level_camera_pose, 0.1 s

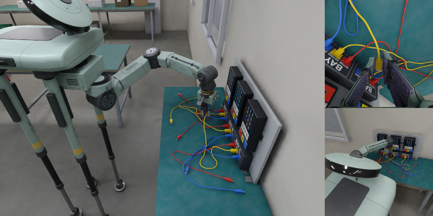R 225 663 856, 13 98 16, -78 0 63, 15. Base. Camera 777, -1 59 81, 100 2 0
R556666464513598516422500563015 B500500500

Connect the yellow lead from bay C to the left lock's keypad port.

R563659475518598509453500588000
